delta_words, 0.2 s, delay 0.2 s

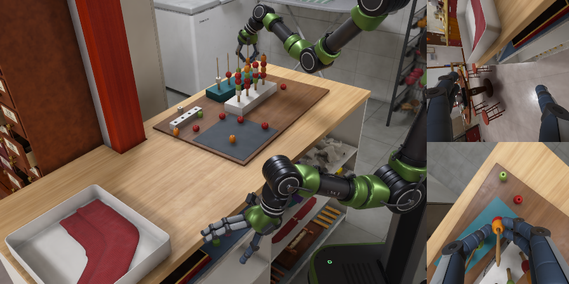R 119 725 1765, 1 98 21, 100 -1 3, 15, tips 0 -17 145, 12 15 146, -12 14 146. L -12 759 658, -78 60 -20, 58 80 15, 126, tips 0 75 145, 12 -74 147, -12 -74 147. Base. Camera 861, -3 56 83, 100 6 0

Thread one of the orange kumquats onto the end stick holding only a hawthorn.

R left 1 up 14 away 1 tipaway 0 open 16t500490500i500510500m500511500 L right 0 B500500500
